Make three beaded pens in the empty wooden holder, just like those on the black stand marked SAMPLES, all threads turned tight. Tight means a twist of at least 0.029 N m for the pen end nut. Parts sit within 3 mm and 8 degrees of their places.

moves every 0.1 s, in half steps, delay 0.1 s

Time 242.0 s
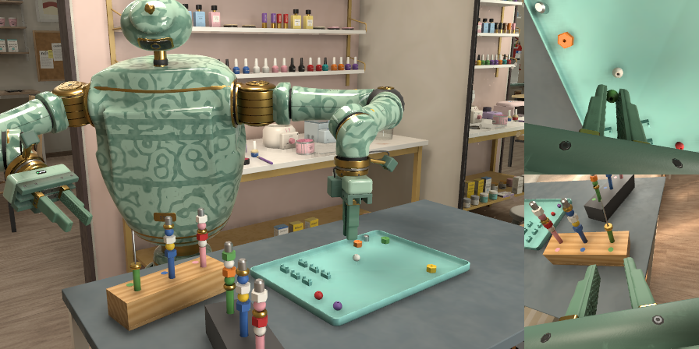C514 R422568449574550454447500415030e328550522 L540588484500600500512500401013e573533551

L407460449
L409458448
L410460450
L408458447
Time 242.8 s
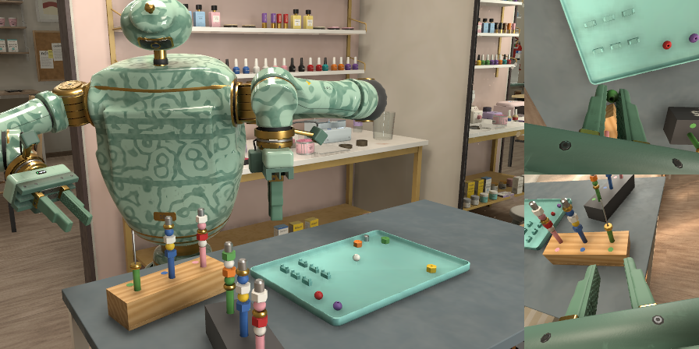C514 R422568449574550454447500415030e328550522 L501570462500600501512501401013e554526516

L409460448
L409458448
L407460449
L409464448
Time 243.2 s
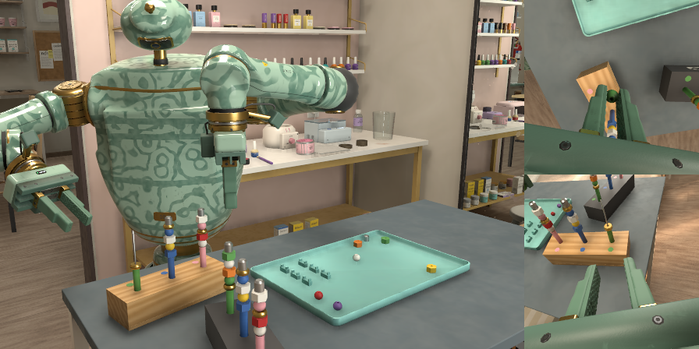C514 R422568449574550454447500415030e328550522 L482561452500600501512501401013e536520503

L406468448
L405478446
L404488444
L409500448
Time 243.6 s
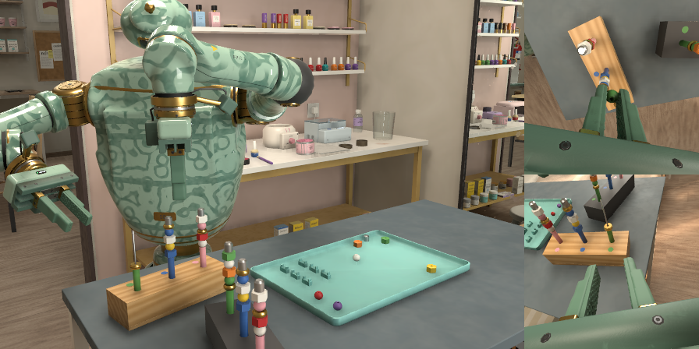C514 R422568449574550454447500415030e328550522 L463555441500600501513501401013e513515495

L420508453
L446520471
L474526486
R501500502 L495522493
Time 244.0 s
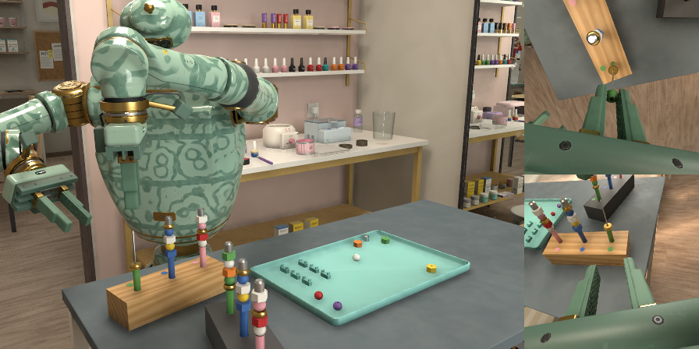C514 R422568449574550454447500415030e328550522 L448557433501600500512500401013e487516493

hold
hold
hold
L502512503
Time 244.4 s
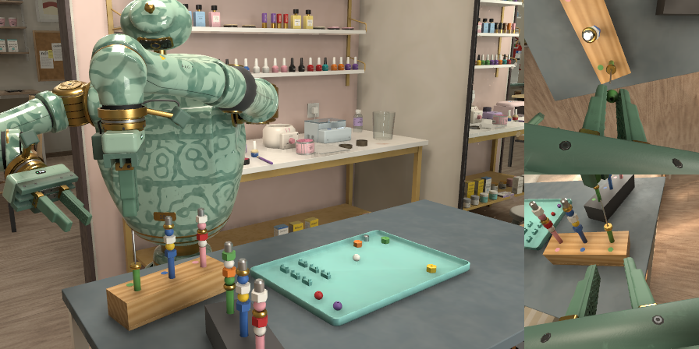C514 R422568449574550454447500415030e328550522 L448558433500600500512500401013e486518493

L501524504
L501532504
L501532504
L499524503
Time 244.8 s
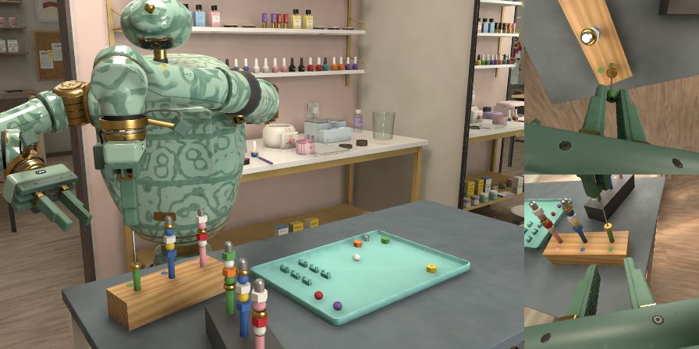C514 R422568449574550454447500415030e328550522 L448563433500600500512500401013e488520493

L501516502
L501510502
hold
hold
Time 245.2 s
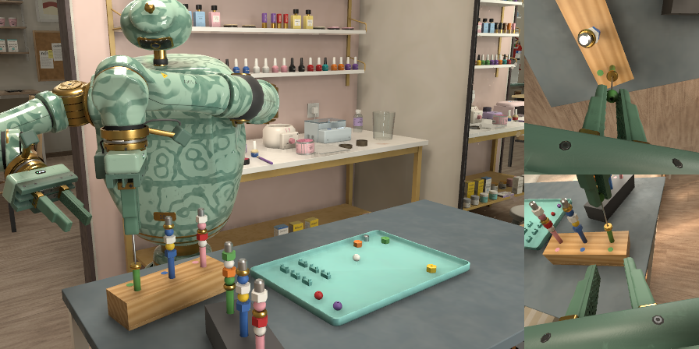C514 R422568449574550454447500415030e328550522 L448566433500600500512500401013e489522492

hold
L501514502
L501528502
L500544500
L500550500
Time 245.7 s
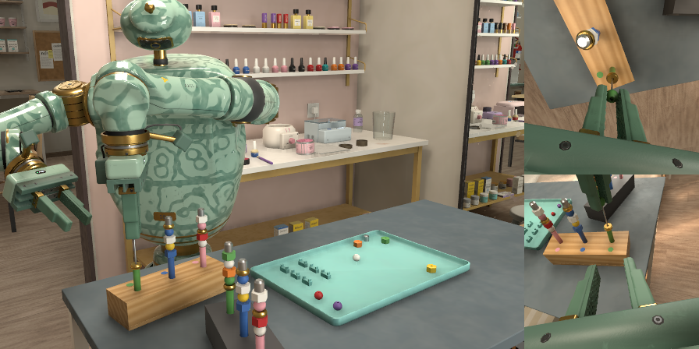C514 R422568449574550454447500415030e328550522 L448569433500600500512500401013e490523492

L501548502e508514497
L501536502500500500511e504506499
L500520500
hold
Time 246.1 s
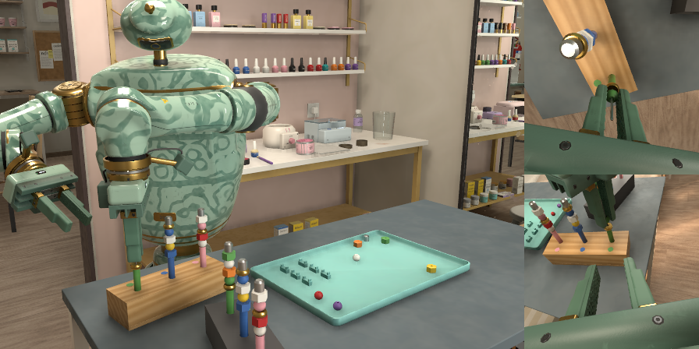C514 R422568449574550454447500415030e328550522 L448578433500600500512500401019e491527492

hold
hold
hold
hold
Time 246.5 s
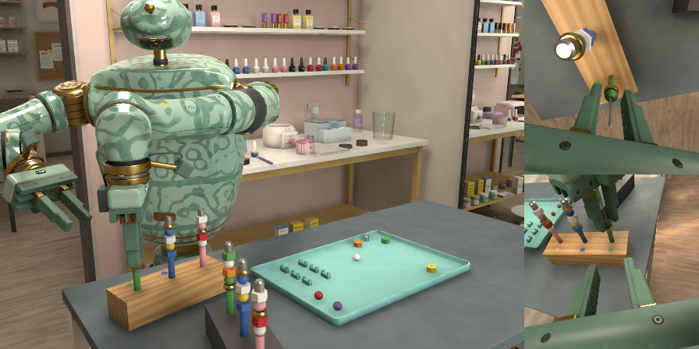C514 R422568449574550454447500415030e328550522 L448578433500600500512500401024e491528492

L499484503
L501464502
L502434503
L510412508500502500500
